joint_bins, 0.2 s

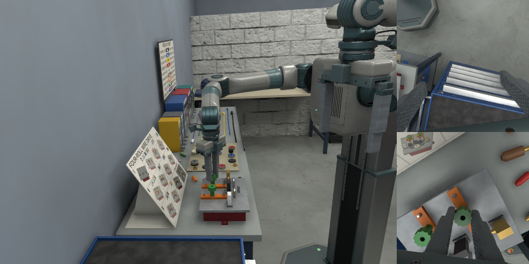R joints 88 17 -97 85 -92 82 129, 645 -30 123, 0 0 -100, -87 -50 0, 29. L joints -17 128 22 96 126 -88 19, 510 492 449, 0 0 -100, 0 100 0, 128. Torso joints 818. Base. Camera 993 969 684, -27 -91 -33, -95 30 -5

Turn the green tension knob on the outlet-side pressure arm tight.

128 128 128 128 128 128 135 0 128 128 128 128 128 128 128 255 128 128 128 128
